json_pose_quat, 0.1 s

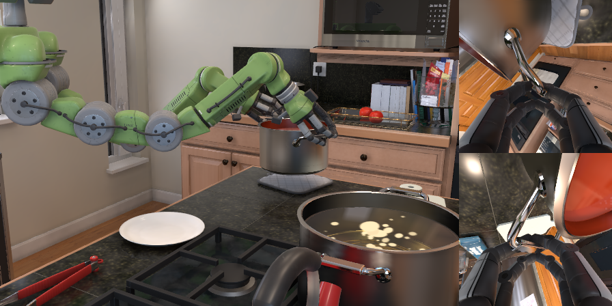R 848 -304 184, 67 -13 -73, 47 84 28, 0, tips 18 -11 143, 18 1 143, -18 5 146, -18 -4 146. L 810 3 183, 85 -19 -49, -14 81 -57, 0, tips 19 4 145, 18 -6 146, -18 -5 146, -18 5 146. Camera 282 -1541 484, 22 94 -25, 97 -23 0
{"right": {"position": [0.848, -0.304, 0.184], "rotation": [0.366, 0.281, 0.886, 0.044], "gripper": 0.000, "thumb": [0.018, -0.011, 0.143], "index": [0.018, 0.001, 0.143], "middle": [-0.018, 0.005, 0.146], "ring": [-0.018, -0.004, 0.146]}, "left": {"position": [0.810, 0.003, 0.183], "rotation": [0.450, -0.208, 0.838, -0.228], "gripper": 0.000, "thumb": [0.019, 0.004, 0.145], "index": [0.018, -0.006, 0.146], "middle": [-0.018, -0.005, 0.146], "ring": [-0.018, 0.005, 0.146]}}

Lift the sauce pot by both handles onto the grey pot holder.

{"right": {"position": [0.867, -0.274, 0.189], "rotation": [0.365, 0.273, 0.889, 0.048], "thumb": [0.018, 0.005, 0.135], "index": [0.018, -0.024, 0.127], "middle": [-0.018, -0.029, 0.124], "ring": [-0.018, 0.028, 0.124]}, "left": {"position": [0.820, 0.034, 0.188], "rotation": [0.457, -0.221, 0.834, -0.218], "thumb": [0.018, -0.015, 0.133], "index": [0.018, 0.024, 0.126], "middle": [-0.018, 0.026, 0.126], "ring": [-0.018, -0.026, 0.126]}}
